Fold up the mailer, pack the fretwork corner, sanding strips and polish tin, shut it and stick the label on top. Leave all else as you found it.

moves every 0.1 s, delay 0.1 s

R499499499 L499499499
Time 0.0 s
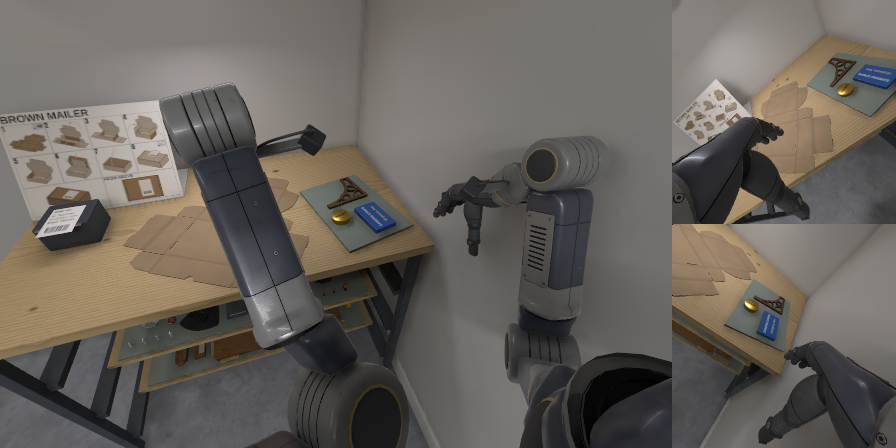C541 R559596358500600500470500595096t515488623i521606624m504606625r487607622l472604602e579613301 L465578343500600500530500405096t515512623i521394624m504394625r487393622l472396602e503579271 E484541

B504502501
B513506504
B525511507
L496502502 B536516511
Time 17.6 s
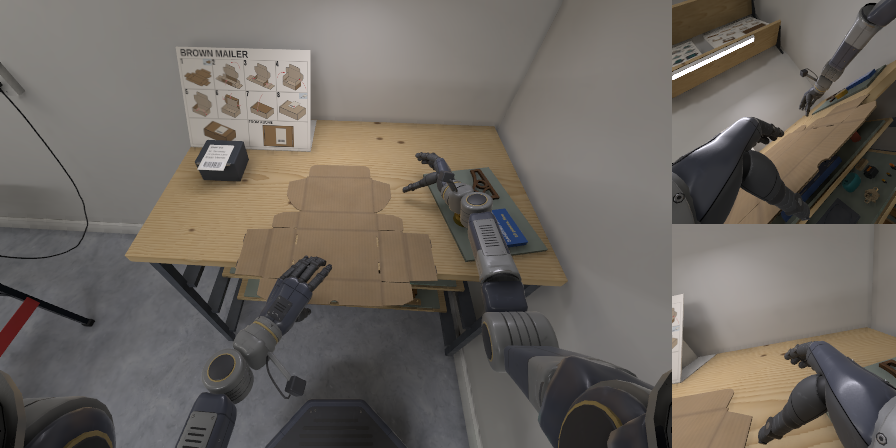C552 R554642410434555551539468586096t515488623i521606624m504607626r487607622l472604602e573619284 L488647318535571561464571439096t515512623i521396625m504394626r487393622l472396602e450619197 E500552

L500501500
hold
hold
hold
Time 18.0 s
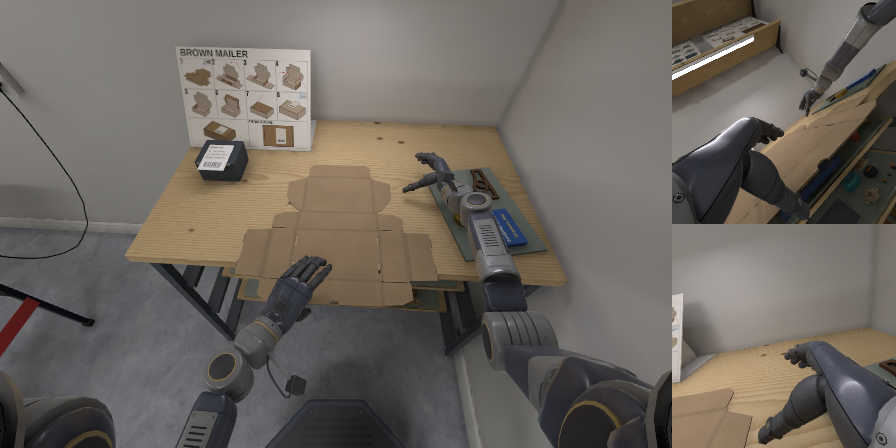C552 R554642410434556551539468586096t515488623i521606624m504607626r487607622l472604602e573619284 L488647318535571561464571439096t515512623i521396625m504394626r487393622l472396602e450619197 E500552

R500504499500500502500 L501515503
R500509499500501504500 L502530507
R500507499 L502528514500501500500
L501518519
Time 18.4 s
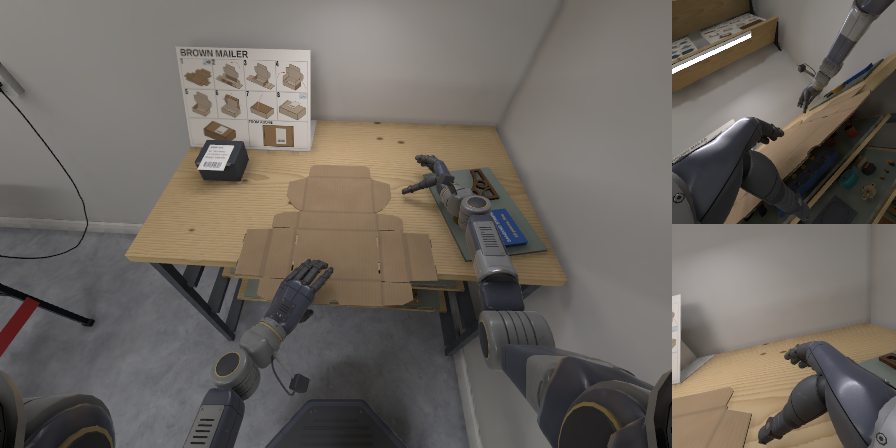C552 R554645410433553551541469586096t515488623i521606624m504607626r487607622l472604602e571619285 L489655321536571561464570439096t515512623i521396625m504394626r487393622l472396602e452621200 E500552

L501511522
R499499498 L501509521
L500511513
L499514504501500499500
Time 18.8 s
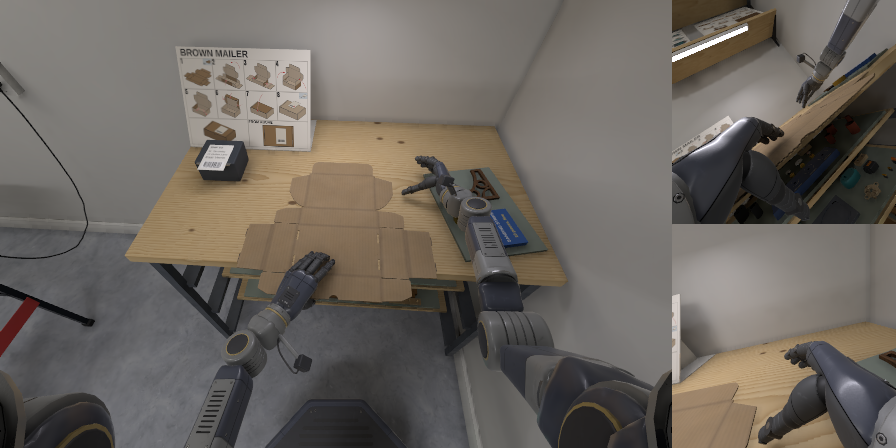C552 R554645410433553551541469586096t515488623i521606624m504607626r487607622l472604602e571619284 L490661330536571560463570439096t515512623i521396625m504394626r487393622l472396602e452626209 E500552

L501513501507500495500
L503512502513500492500m500501500
L503512504516500491500
R497500501 L503511505515500491500i501501500
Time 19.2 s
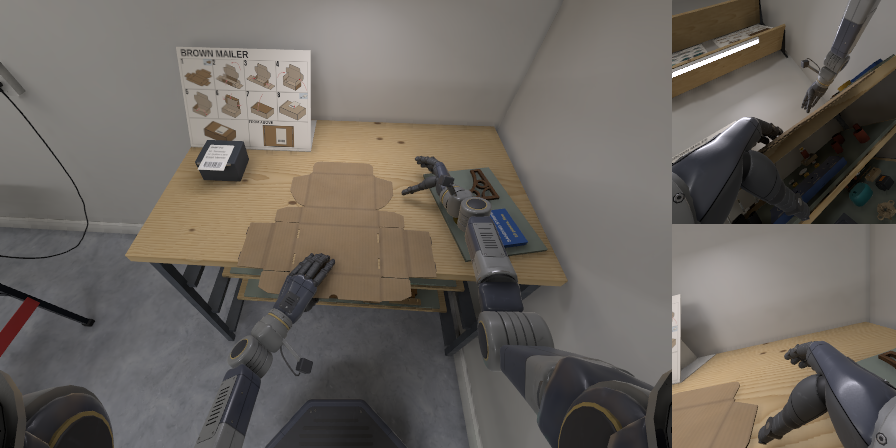C552 R554645410433553551541469586096t515488623i521606624m504607626r487607622l472604602e571619285 L490665332542558570470581450096t515512623i520393624m504392625r487393622l472396602e455628214 E500552

R484500501 L501508503509499494500m501503500
R470500502 L500506501m500504500
R464499502 Lm500505501
R466496502 Lm500505501r499502501
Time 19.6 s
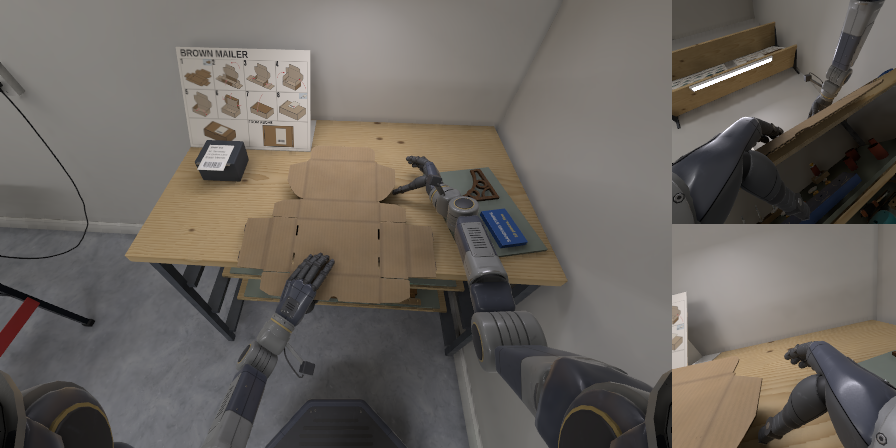C552 R545645410433553551541469586096t515488623i521606624m504607626r487607622l472604602e569620285 L491666333545546577476589461096t515512623i521394624m504391624r488392621l472396602e456630219 E500552

R471494501500499501500 Lm500506501
R474491501499498503500 L500505500497500500500i500502501r499503501
R476490502497496506500 L500505498493500503500m500507502r500504501
R479490503496494509500 L499506496489501506500m500508502
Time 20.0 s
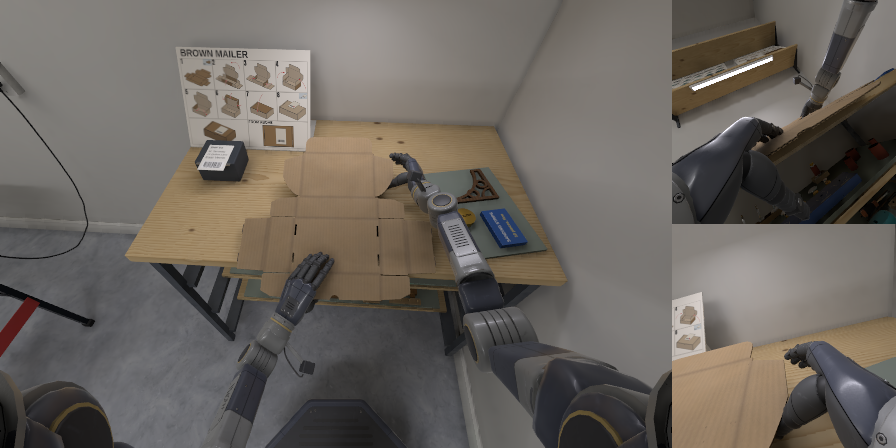C552 R533642411430552549540472587096t514488623i521606624m504607626r487607622l472604602e566620286 L491665334545547576476588460096t515512623i521393624m504390624r487391621l472396602e456630219 E500552

R486491503496494506500 L499507495486501508500m500510502r500505502
R492492502497495502500t502499500 L499508496485500509500i500505501r500506502
R495493502497496500500e507492508 L500509496485500509500i500506502m501513503r500508502
R496491502497496500500t503499500e509492507 L500511497485500509500i500508503m501515503
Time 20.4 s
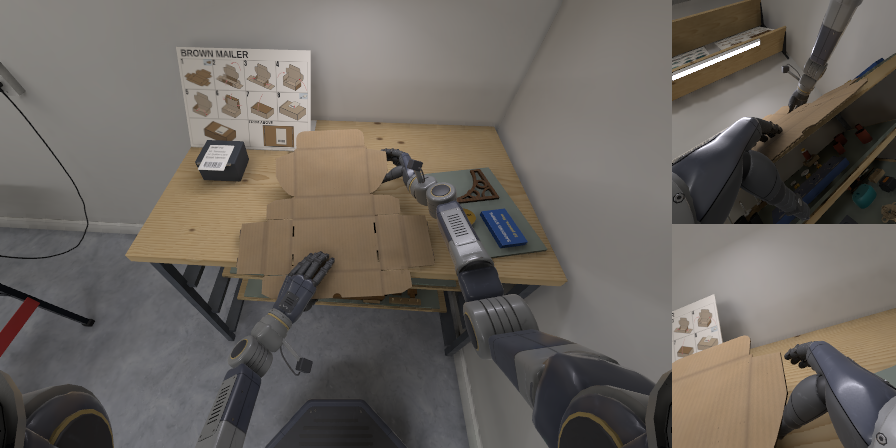C552 R528639412422549540534479592096t513488623i521606624m504607626r487607622l472604602e566617290 L490665332540561568468579448096t515512623i521390622m503387623r487388620l472396602e456628215 E500552

R496485496497495500500 L500513498488500506500m501517503r501511503
R496478488496494500500t504500501 Li500510504m502519504
R496477481494493499500 Li500511504m502520504r501512504
R496478477494493498500t504499500 Li500511504m501521504r501513504
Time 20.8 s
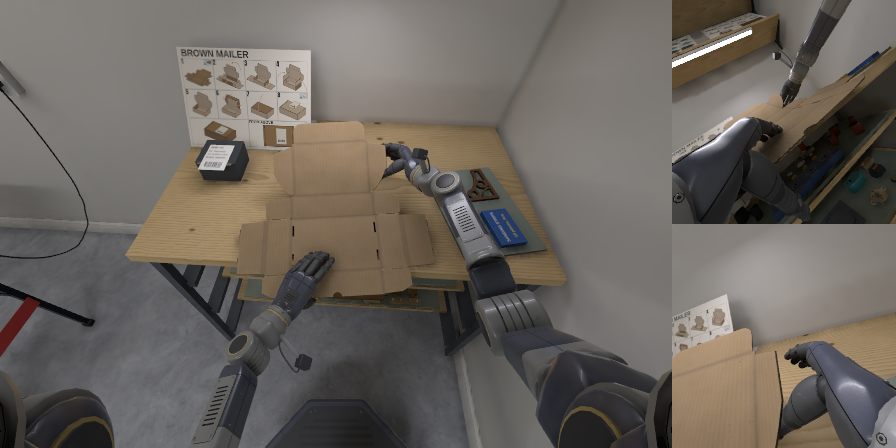C552 R526631408419550530526484595096t514489623i521606624m504607626r487607622l472604602e571615291 L489664332537567564465574443096t516513623i522390623m504387623r487389620l472396602e454627213 E500552

R496481471495495496500 Li500512504m501522504r501513504
R495485466496496494500 Lm501523504r501513504
R494491462497496494500t505495499 L501517498i499512503m501523503r501513504
R495497460498497495500t505494498 Li499512504m501523503r501513503
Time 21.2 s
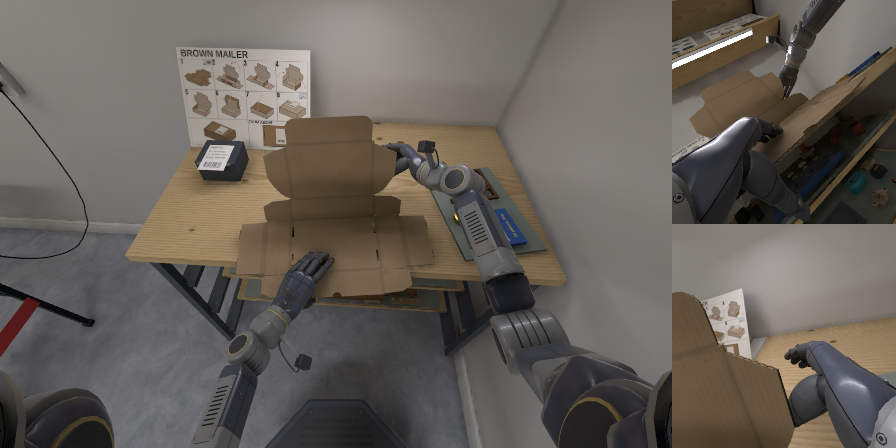C552 R525624394421558521518488598096t514492624i521606624m504607626r487607622l472604602e576618285 L489663332537567564465574443096t516513623i522392623m504390624r487392621l472396602e454627213 E500552

R496503460499500495500t504493498e498517469 Lt499498500m501523502
R497507460500502493500t501494498 Li499512504m501522502
R498511462502503492500t500494498
R498514466504504492500t499494498 L500516496494500503500
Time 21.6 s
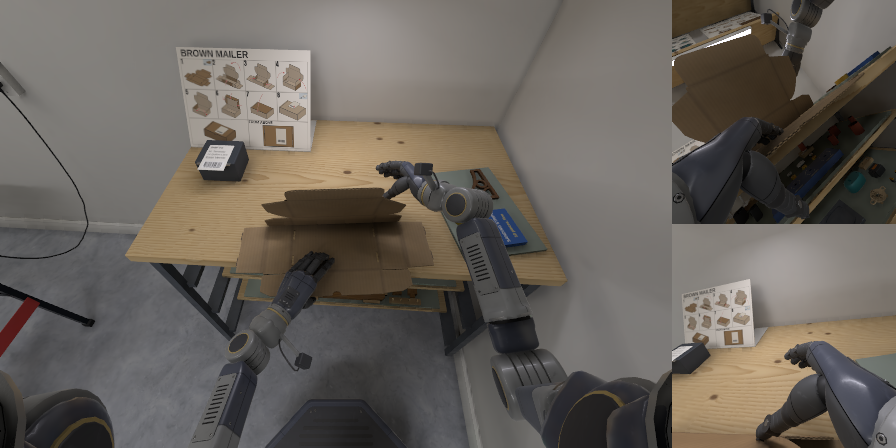C552 R524626377427565523518486597096t519489623i521606624m504607626r487607622l472604602e575625271 L489664332537568563465574442096t515511623i521394624m504393625r488395622l472396602e453628213 E500552

R498515471505504492500t498495498 Lt500501500r501508502
R499514477504504493500 Li499512503m501522501
R499509487502502495500t497498499 Lt500499500r501507502
hold
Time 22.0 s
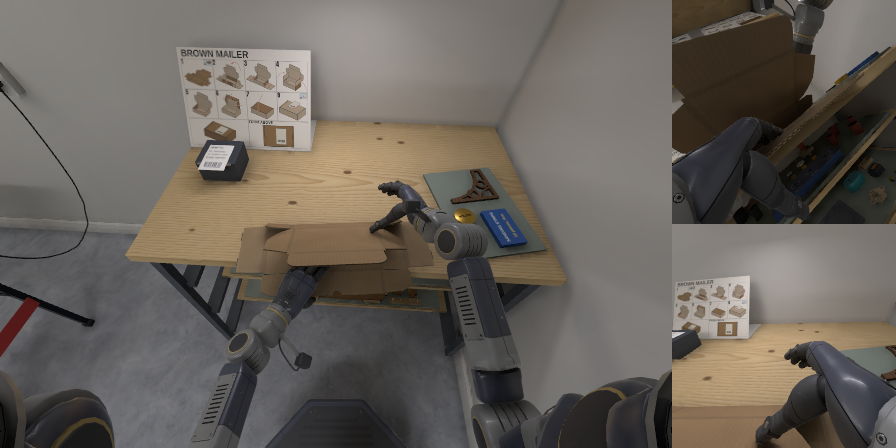C552 R525632365436570532522477595096t519488623i521606624m504607626r487607622l472604602e566632254 L489664332537568563465573442096t515512623i521394624m504393625r487395622l472396602e453628213 E500552

R499502500500500500500t495496498 Lr501506501
Lt500499500m502521501
Rt494495498 Lt500498501r501505501
Rt494495498 Lt501498501
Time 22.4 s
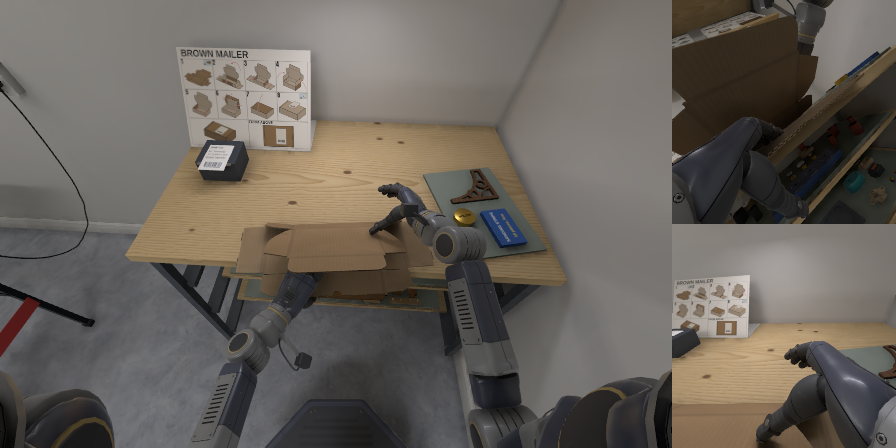C552 R525632365437570532523477595096t518489623i521606624m504607626r487607622l472604602e564632252 L489663332537568563465573442096t515510623i521395624m504394625r487396622l472396602e453628213 E500552

R500501502500499500500t495504501i500494502m500496500r500497500l500498501 Lt501498501r501504501
R498496513497494502500t497511501i500483502m500488500r500488500l500491504 Lt500499500
R496490527494488504500i500484501r500488500 Lr501503500
R500487536494488505500t498512500i500489500m500489500r500489500
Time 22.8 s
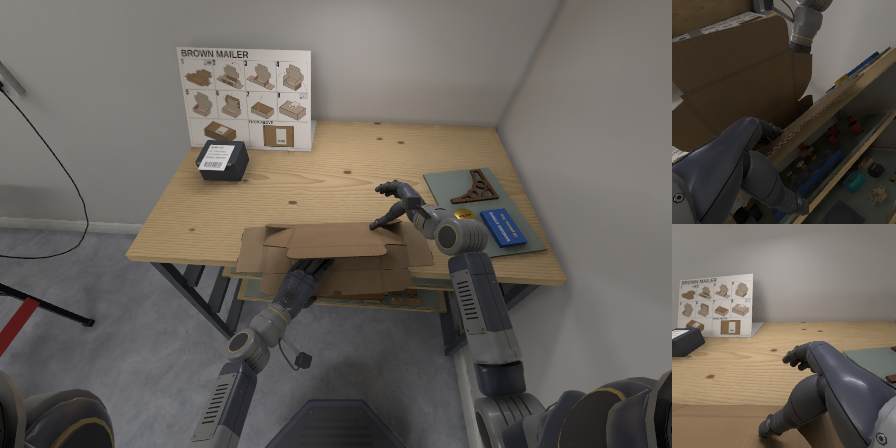C552 R524631369434570526517481597085t516496625i521593626m504599626r488598622l472598605e568631257 L489663333537568563465573442096t516508624i521395624m504394625r488395622l472396602e453628214 E500552

R505487538495491504500t499510500i500490500m500489500r500488500l501493503 Li500510502
R510489537495493501500t500511500i500495500m500489500r500488500l501488503e523471545 Lr500502501
R515492536496495499500t500504500i500496500m500494500r500495500e518470540 Li500509502m502521502
R522497533497497498500t500503500i500498500m500495500r500496500e513474532 Li499508502r500501501
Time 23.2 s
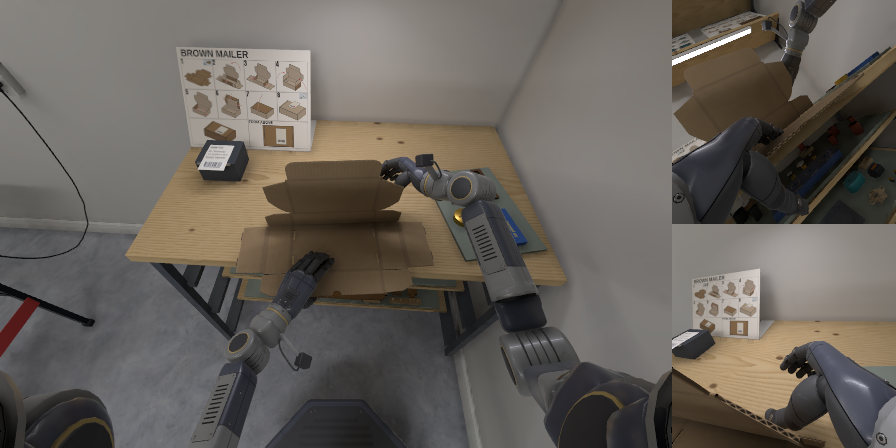C552 R526627383429570510504490599059t515510625i521582626m504585626r488584622l473587609e579621278 L489664332537568563465573442096t515508624i521395624m504394625r488395622l472396602e453628213 E500552

R528501527497497495500t500499500i500499500m500499500r500498500
R533503516498498492500t500507499i500496499m500497499 Li499507502r500501500
R534504506500499490500t501519498i500490499m500495499 Lt500503500
R522512492500499490500t502528494i500486498m500491498 Lt500504500i500506502r500501500
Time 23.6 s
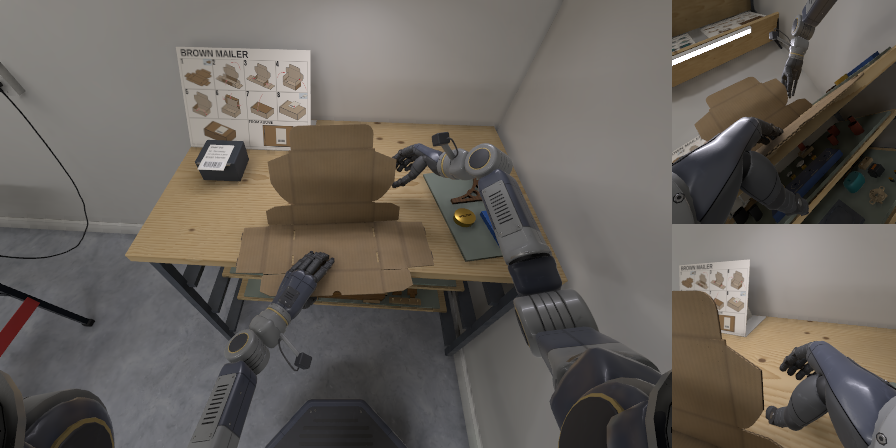C552 R539628393435576505499493600051t515514624i521579625m504582625r488582622l473584609e584610289 L489663332537568563465573442096t515508624i521394624m504393625r488394622l472396602e453628213 E500552

R505519480499499491500t500495500i500504500m500501500 Li500506501
R496523475499500491500i500509501m500503501 Lt500502499r500501500
R494524475499500491500 Li499506501
R493524476499499491500 Lr500501500
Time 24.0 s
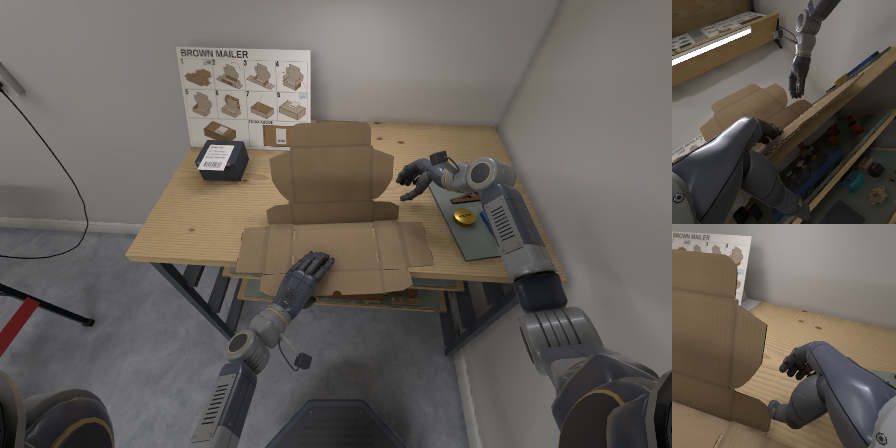C552 R542636385446584504498494600048t515516624i521579625m504580625r488582622l473584609e586614284 L489664332537568563465573442096t516512623i521394624m504393625r488394622l472396602e453628213 E500552

R493523477499499492500e498512481 Li499505501m501523501
R493521477500500493500 Lt500499500r500500501
R494517476501500494500 Lt500499501i500504501
R495508473501500496500 Li500504501
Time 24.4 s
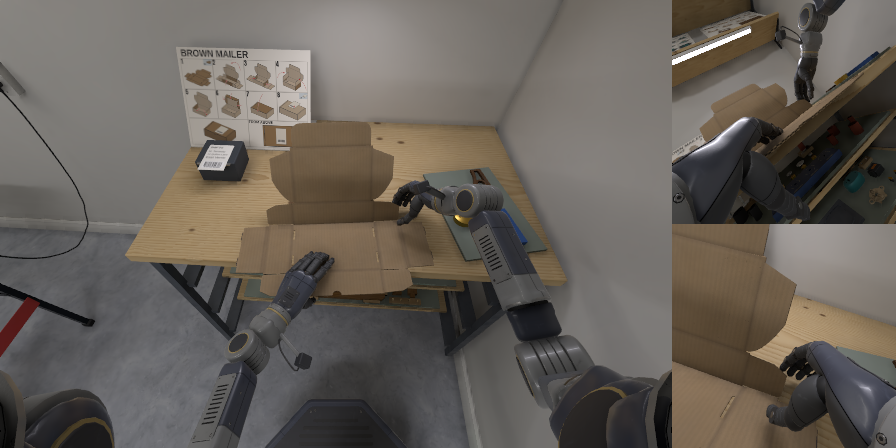C552 R540646374456590504496494600052t515513624i521580625m504580625r488582622l473584609e584620275 L489664332537568563465573442096t515512622i521393624m504393625r488393622l472396602e453628213 E500552

R496500470501501499500 Li500504501r500501500
R492496469500500499500
R486496470500499497500 Li500503501
R477497476500499494500 Lm501524502
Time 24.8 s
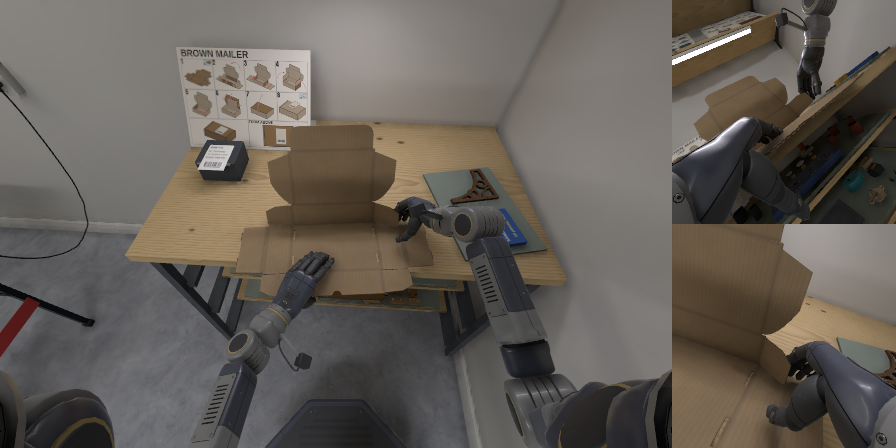C552 R538646361459591506497492600053t515513624i521582625m504580625r488582622l473584609e579627262 L489664332537568563465573442096t515512623i521393624m504392625r488393622l472396602e453628213 E500552

R469498483500500490500
R465500492500500488500i500498500 Li500503501r500501500
R464504501499499487500e503493525
R469507509498499487500e506488536 Lm502525501
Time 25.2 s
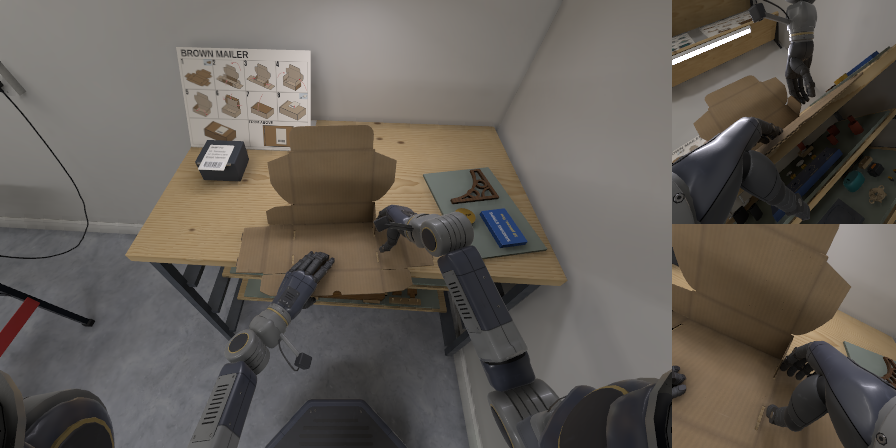C552 R525646355473596506496492600053t515513624i521581625m504580625r488582622l473584609e574629260 L489664332537568563465573442096t515512623i521393623m504392625r488393621l472396602e453628213 E500552

R476509514497499489500e503486539 Lm502526501
R480509517497499491500
R482509518497500492500 Li500503500
R489506511498500495500 Lm501526501r500502500
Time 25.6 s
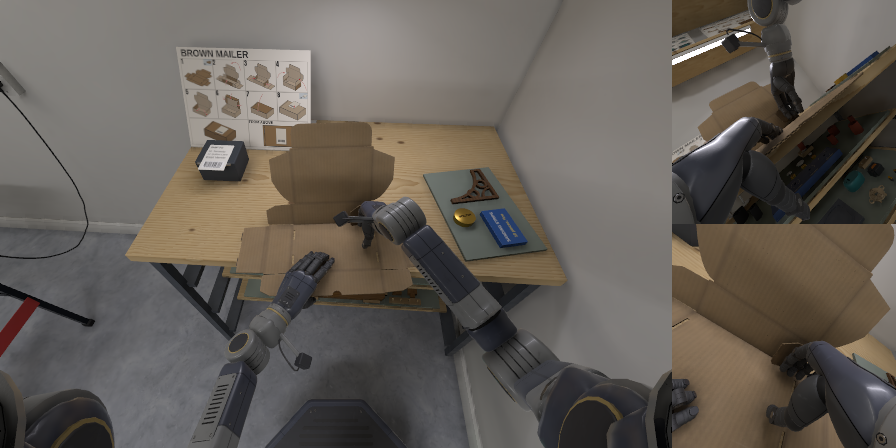C552 R516650361490599502494497600052t515513624i521580625m504580625r488582622l473584609e574623276 L489664332537568563465573442096t515512623i521393623m504392625r488393621l472396602e453628213 E500552

R497501503i500501500m500502500 Li500502500m501527501
R506493495501498502500 L501516497
R513484489502495505500 Lt499500500r500501501
R514475488502492504500 Li500502500
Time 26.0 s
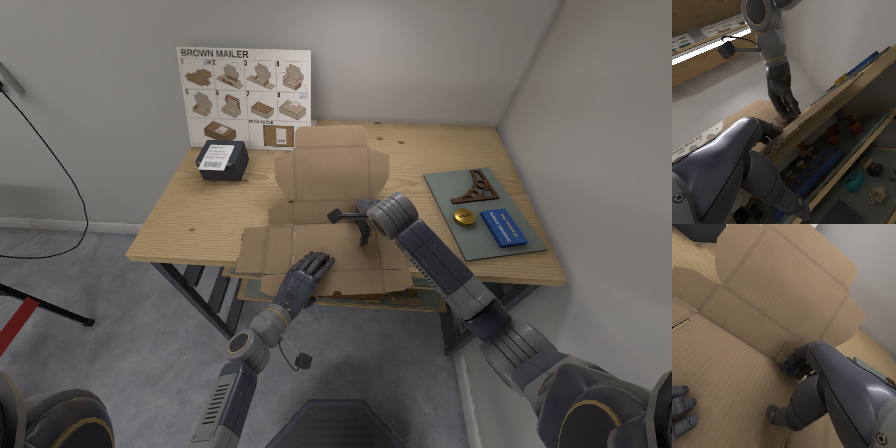C552 R516648361491600502492497600053t515513624i521580625m504581625r488582622l473584609e574622280 L489664332537568563465573442096t515512623i521393623m504392625r488393621l472396602e454628213 E500552

R511469490501489502500i500501500
R506465493500487500500e516488510 Lm502528501
R503463496499487498500 Li500501500
R501476499499491498500
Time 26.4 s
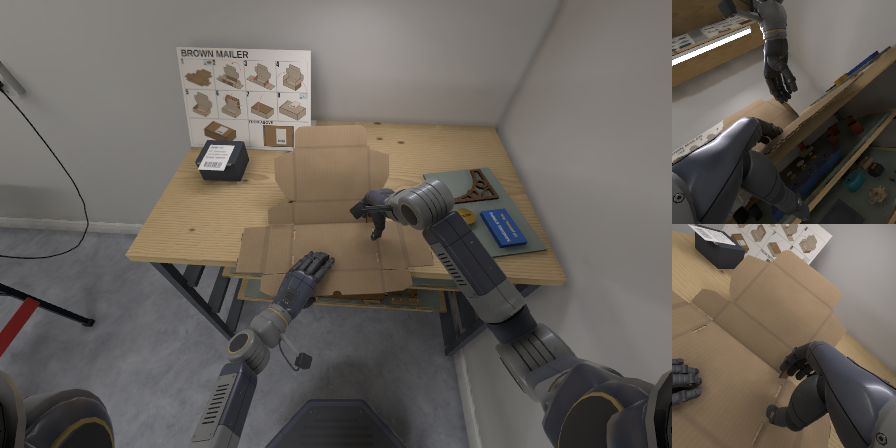C552 R519635357488599502475495597053t515513624i521581625m504581625r488582622l473584609e579621278 L489664332537568563465573442096t515512623i521393623m504392625r488393622l472396602e453628213 E500552

R500492500
Lt500501500i500501500
Li500501500m501529501
Lt501500500
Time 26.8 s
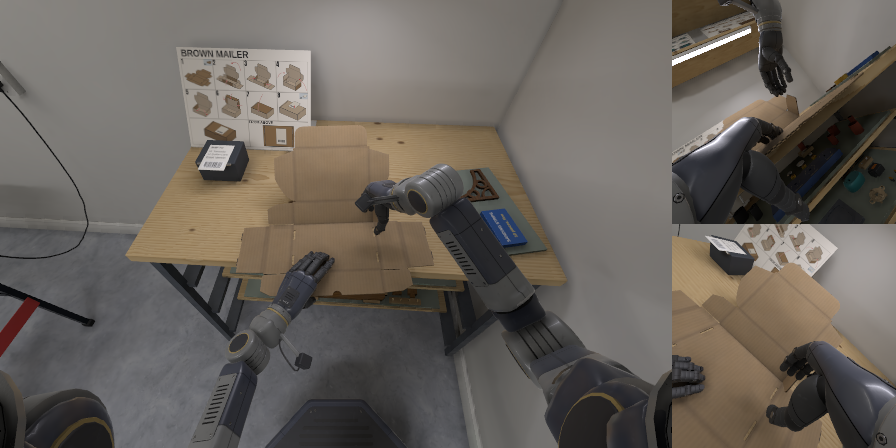C552 R520630357489599501470496595053t515513624i521581625m504581625r488582622l473584609e581617282 L489664332537568563465573442096t515513623i521392623m504392625r488393622l472396602e454628213 E500552

hold
R500500501
R500501502
Li500500499m501530501
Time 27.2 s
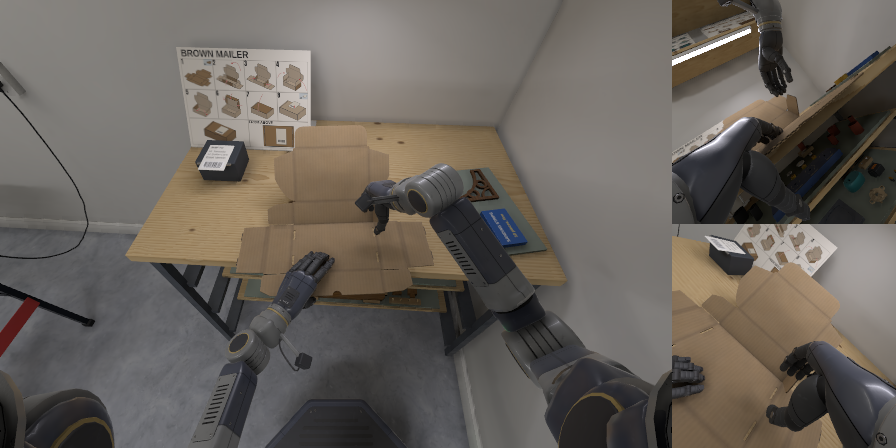C552 R520630357489599500470496595053t515513624i521581625m504581625r488582622l473584609e581617282 L489664332537568563465573442096t515512623i521393623m504392625r488393622l472396602e454628213 E500552

hold
hold
R492502499500488499500 L501509495t500488502i500501501m501510502r500501500l500505503
R484504498501475497500 L501502494t499483502m500504501l500509505
R481505498502471497500 L501496494i500502501m500502501r500501500l501509504
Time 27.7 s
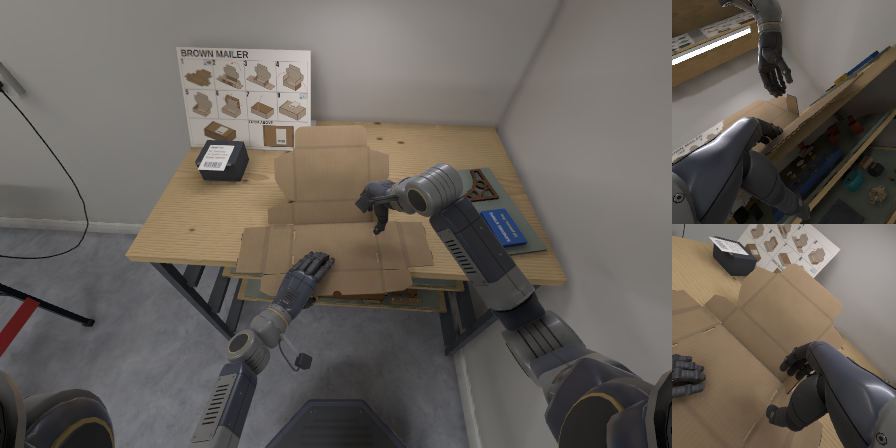C552 R519631357490599500463497593053t515513624i521581625m504581625r488582622l473584609e582617283 L489664332537569563465573441096t516509624i521392623m504392625r488393622l472397603e453627213 E500552

R481504497502471497500 L501491493t500490499r500500501l501510504
R481503496502472497500 L500490491500500500500t500491499m501502500r500499500l500508503
R481504496502472497500 L498493490502500499500t500496500i500505502m500504500r500501500l500496498e499495491
R481505496501471498500 L497495490503499498500t501481498i500517503m500512500r500503500l500495498e502495491
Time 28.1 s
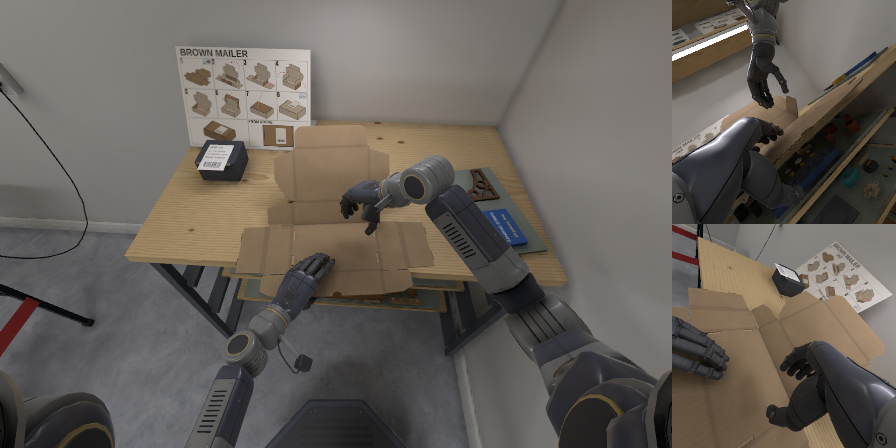C552 R511633355495600499427497568053t515513624i521581625m504581625r488582622l473584609e582612288 L489661329536571561464571439083t515492624i521394624m504394626r488393622l472410609e452626209 E500552

R482507497501471498500 L498495491503499498500t500497500i500506501m500506500r500507500l500507501
R486515498501473498500 L498496491503499498500i500508499m500511500r500511500
R490524498501475498500 L498495492504499498500i500506499m500511500r500511500
R495531498501480499500e493499505 L498494493504500498500i500509499m500511499r500511500l500503500
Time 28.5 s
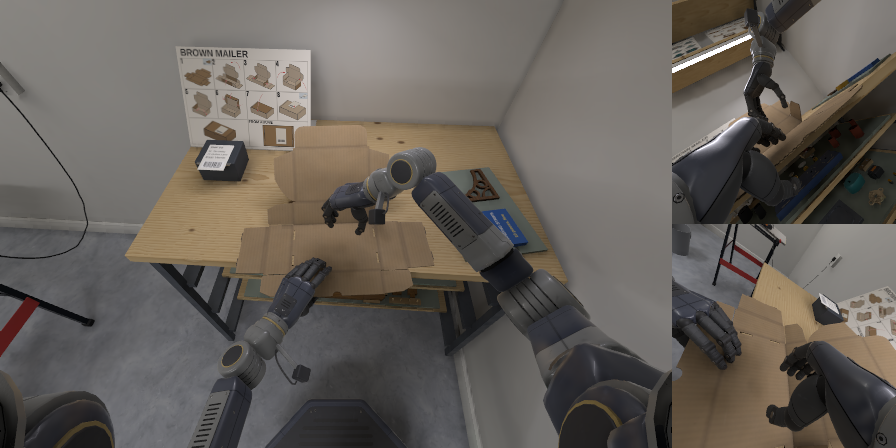C552 R503637354499600499405500531053t515513624i521581625m504581625r488582622l473584609e579607295 L489658325537567564467574442065t515484624i521405626m504404626r488401622l472414609e454624205 E500552

R499533498501485500500 L498494494504501498500t500499500i500505500m500506500r500508500l500499500
R500527499501491501500 L497495496504501498500t501485498i500504500m500501499r500506500l500496500
R500519499 L497495498503501497500t500501500i500503500m500503500r500502500l500501500
R500514499500499500500 L497495499503502498500t500503500i500501500m500501500r500505500
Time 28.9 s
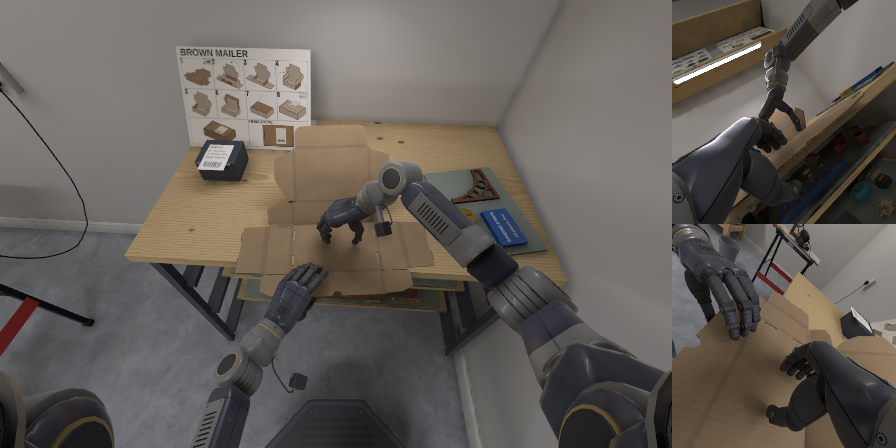C552 R502650354500600500400500508053t515513624i521581625m504581625r488582622l473584609e576608296 L488656323539562568469578447053t515483624i521415625m504415625r488413622l472414609e456622203 E500552

R501516498 L497495500503502498500t499508501i500503500m500504501r500505500l500502500
R501517498 L498496501503502498500i500503500m500503500
Rt499501501 L498495502503502498500t500502500
L498490503501501499500
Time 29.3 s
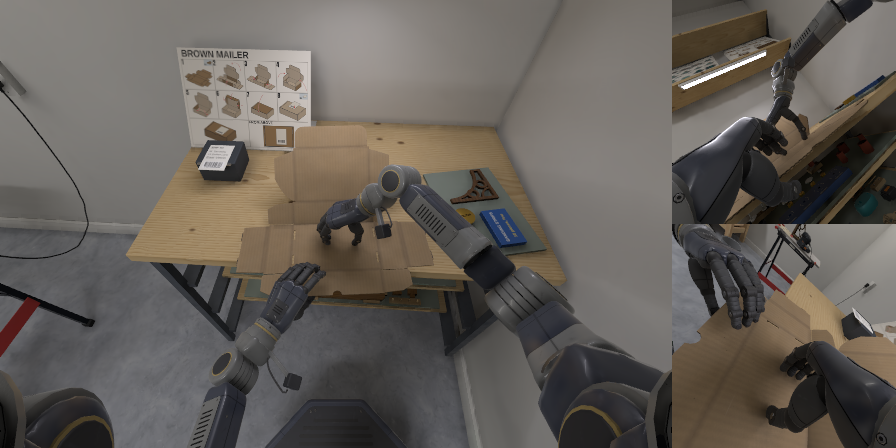C552 R502651355499600501400499507054t515512624i521580625m504580625r488582622l473584609e575608297 L487653324543557570470582451054t515487624i521418625m504418625r488418622l472416609e457623205 E500552

L499485504498500501500
Rt499502501i501502501 L499482505495500503500
L498480506492500505500
L496481510490499506500
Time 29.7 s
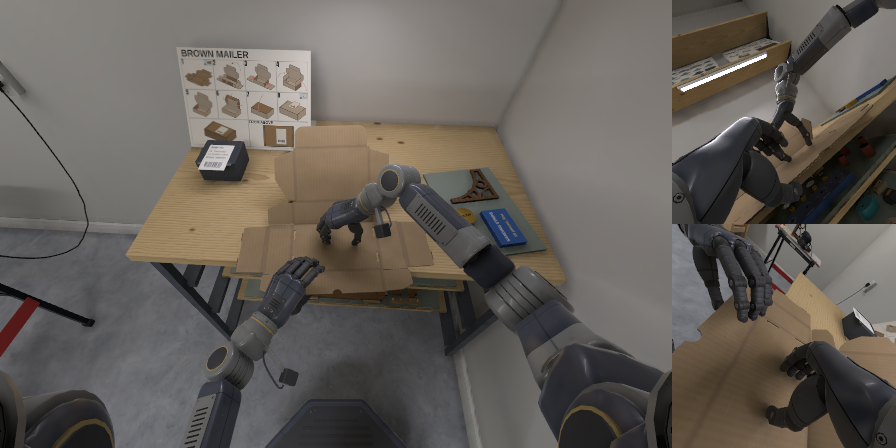C552 R502651355500600501400500507053t516512624i521580625m504580625r488582622l473584609e575608297 L486648325543560568468580450056t516489624i521419625m504419625r488418622l472416609e454623205 E500552

Rm500501501 L495482513490499507500t498496500
Rt498502501 L494484514490497507500t497494500
L494487516489494507500t496493500
L494490519488493506500t495492500
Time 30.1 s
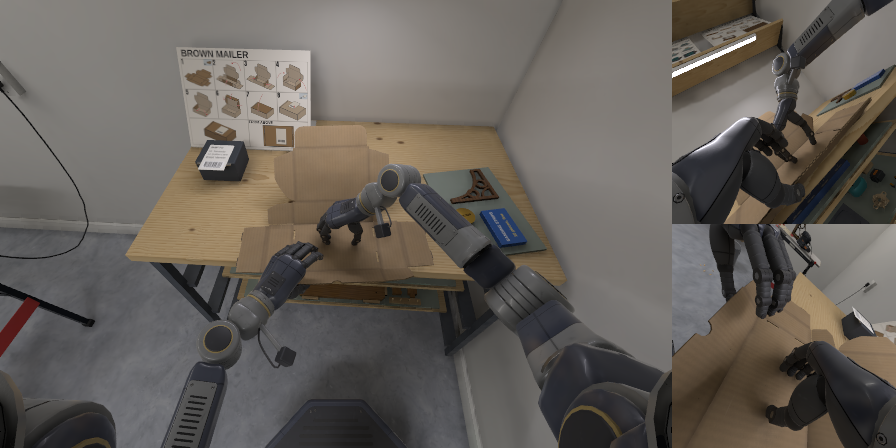C552 R502651355500600501400500508053t516512625i521580626m504581625r488582622l473584609e575608297 L485641329536573559462569438058t518492624i521419625m504419625r488418622l472416609e448625208 E500552

Rt498502500i500503500 L494492520488492506500t494492500
Rm500501500 L493495524488488507500t493491499
L492498528487484507500
L492502530489482505500t492491499
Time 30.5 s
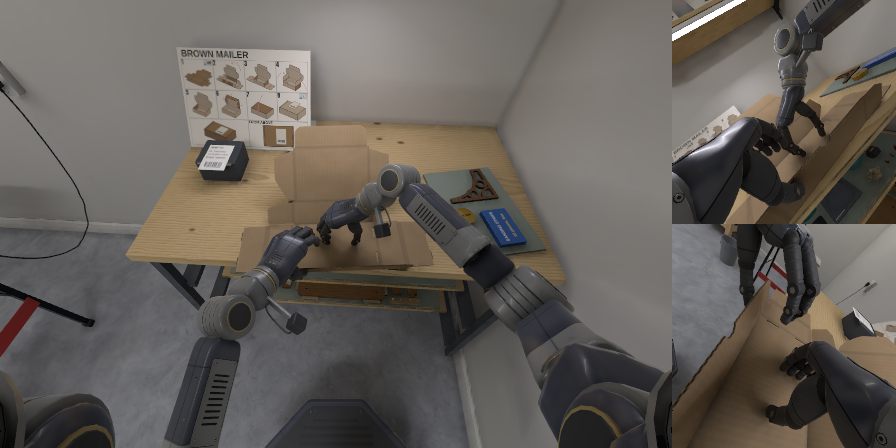C552 R501651355500600501400500508053t515513625i521581625m504581625r488582622l473584609e575608297 L483638336522585548466553422056t519490625i521419625m504419625r488418622l472416609e450630219 E500552

Rt498501500i501502500 L492506530492481504500t492492499
L494511527495483503500t492492499
L495514524498485501500
L497512517500490501500
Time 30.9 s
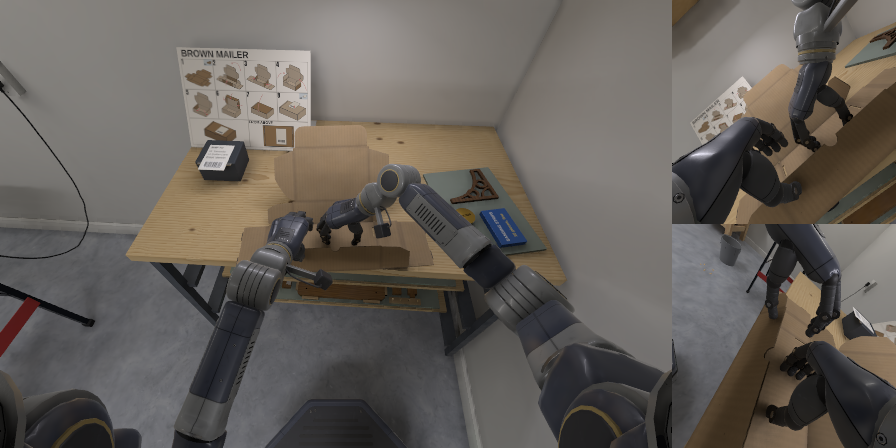C552 R502651355500600501400500508053t515513624i521581625m504581625r488582622l473584609e575608297 L480640347506591540487541410054t514487624i521419625m504419625r488418622l472416609e447633235 E500552

L498509509
Lt498488499
Rt498501500i501502501 Lt500487499
hold
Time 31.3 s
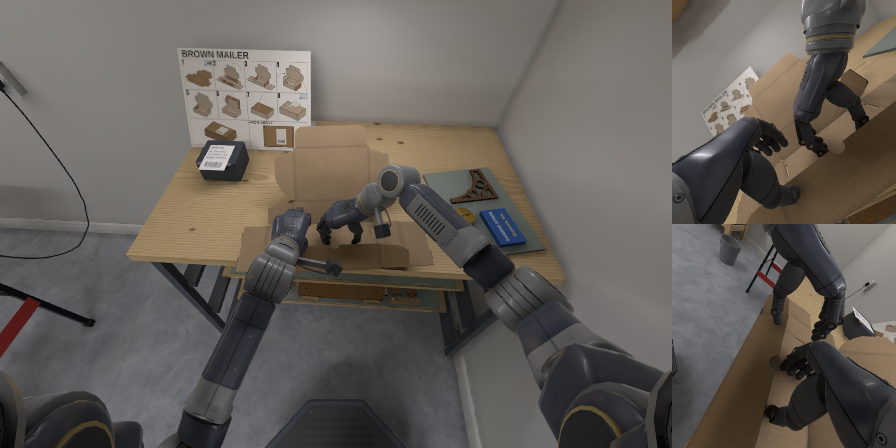C552 R502651356500600501400500508053t515513624i521581625m504581625r488582622l473584609e575608298 L479640350503591541495541409057t511491624i521419625m504419625r488418622l472416609e446633240 E500552

L496505498500500499500t501486500
L493498487500498496500t502485500
L489496478499497494500
L486500474497497494500t502494499
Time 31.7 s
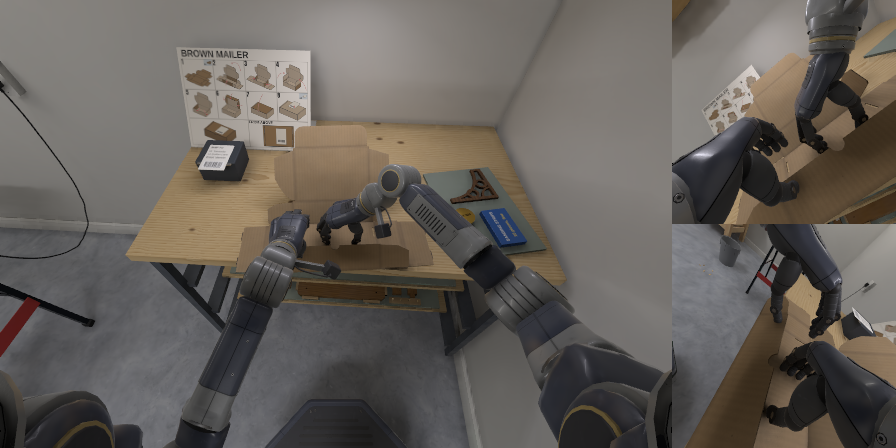C552 R501651355499600501400499508053t515512624i521581626m504581625r488582622l473584609e575608297 L478639347504591541498541409049t513483624i521419625m504419625r488418622l472416609e447633236 E500552

L482508476496497494500t501499500
Rm500500501 L478513480495497495500t501502500
L472516487493497495500t500504500
L466515497492498494500t500505500
